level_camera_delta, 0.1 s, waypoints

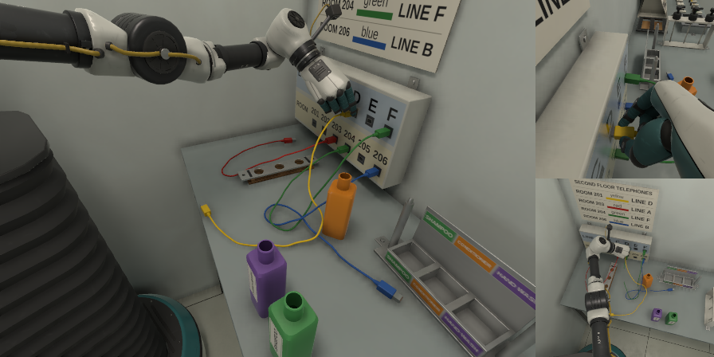R 187 247 598, 55 82 18, 27 3 -96, 0, tips 6 38 121, 15 60 126, 7 45 63, -10 43 56, -22 42 51. Base. Camera 442, -1 60 80, 100 2 0

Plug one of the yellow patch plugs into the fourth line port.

R499501500500499499500t512525489i506469485m500499501r500500500l500500500 B500500500
